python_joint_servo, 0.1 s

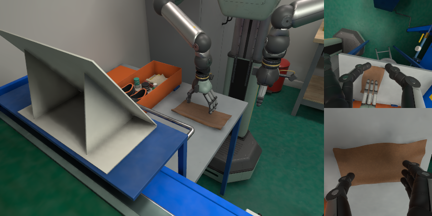R joints 79 10 -108 84 -68 -9 74, 491 -10 59, 1 2 -100, 0 100 2, 113, tips 0 -66 145, 23 65 147, 0 64 147, -23 63 147. L joints 98 48 -112 111 -73 0 -19, 482 246 185, 0 -1 -100, 99 14 0, 32, tips 0 26 145, 23 -103 129, 0 -24 147, -23 -103 129. Torso joints 888. Base. Camera 1274 372 711, -62 -49 -61, -59 80 -5
right.servo_j([1.376, 0.174, -1.888, 1.464, -1.182, -0.162, 1.285])
right.gripper.move(0.113)
right.move_thumb(0.000, -0.066, 0.145)
right.move_index(0.023, 0.065, 0.147)
right.move_middle(0.000, 0.064, 0.147)
right.move_ring(-0.023, 0.063, 0.147)
left.servo_j([1.716, 0.830, -1.952, 1.941, -1.267, -0.007, -0.336])
left.gripper.move(0.032)
left.move_thumb(0.000, 0.026, 0.145)
left.move_index(0.023, -0.103, 0.129)
left.move_middle(0.000, -0.024, 0.147)
left.move_ring(-0.023, -0.103, 0.129)
torso.move(0.888)
base.move(0.000, 0.000, 0.000)

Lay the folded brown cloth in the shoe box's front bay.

right.servo_j([1.366, 0.172, -1.894, 1.453, -1.173, -0.168, 1.277])
right.gripper.move(0.098)
right.move_thumb(0.000, -0.057, 0.145)
right.move_index(0.023, 0.059, 0.147)
right.move_middle(0.000, 0.058, 0.147)
right.move_ring(-0.023, 0.059, 0.147)
left.move_ring(-0.023, -0.102, 0.129)
